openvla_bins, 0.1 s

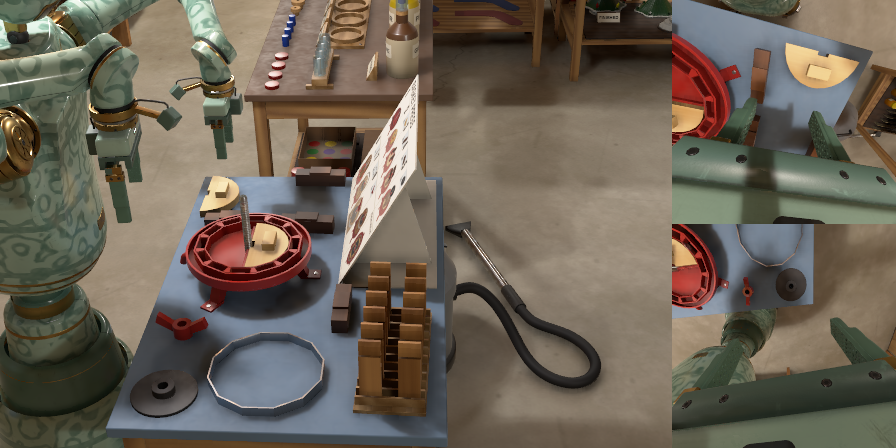R -314 -46 1473, 4 84 54, 4 53 -84, 110. L -235 -167 2048, 5 85 53, 8 -53 84, 66. Base. Camera 1915, -4 -84 -53

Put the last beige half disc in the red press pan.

128 128 128 128 128 128 255 123 135 147 128 128 128 153 128 128 128
